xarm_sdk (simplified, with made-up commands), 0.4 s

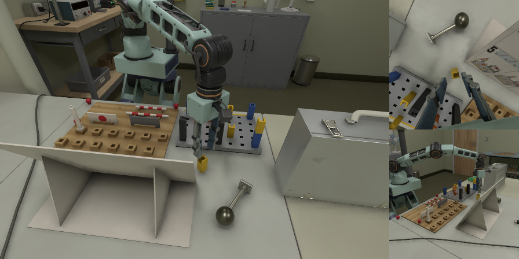R 526 462 112, 1 0 -100, 82 -57 1, 45. Base. Camera 961 534 533, -76 -18 -63, -26 97 3
arm.set_servo_cartesian([526.4, 461.8, 111.8, 179.7, -0.4, 55.4])
arm.set_gripper_position(277)
base.move(0.0, 0.0, 0.0)

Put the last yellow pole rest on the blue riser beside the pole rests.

arm.set_servo_cartesian([529.3, 460.3, 99.4, 179.7, -0.5, 54.4])
